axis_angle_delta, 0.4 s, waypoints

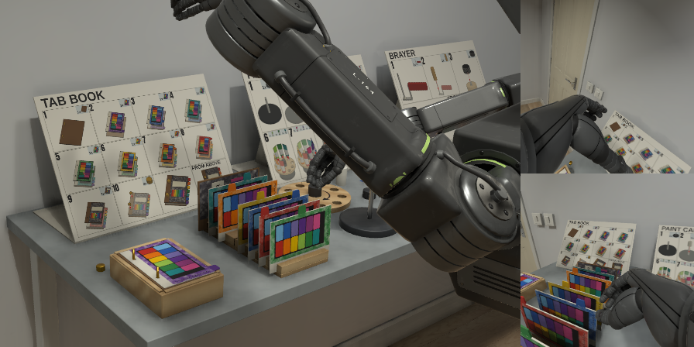R 542 -183 135, 21 60 -78, 98 -18 12, 11, tips 13 28 105, 18 51 106, 4 51 105, -10 51 102, -23 53 91. L 628 47 490, 66 -54 -53, -63 -77 0, 81, tips 13 10 103, 18 -89 104, 3 -90 105, -11 -90 102, -24 -88 86. Base. Camera -226 922 643, 60 -72 -35, -76 -65 4

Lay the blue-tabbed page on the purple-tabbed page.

right position: 0.6 1.6 -2.2; rotation: -0.36 -0.54 0.76 0.7; gripper: 1.0; thumb: 0.0 0.1 0.0; index: 0.0 -0.2 0.0; middle: 0.0 -0.1 0.0; ring: 0.0 -0.2 0.0; little: 0.0 -0.1 0.0
left position: 0.0 0.0 0.0; rotation: -0.63 -0.77 0.01 0.1
base: 0.0 0.0 0.0
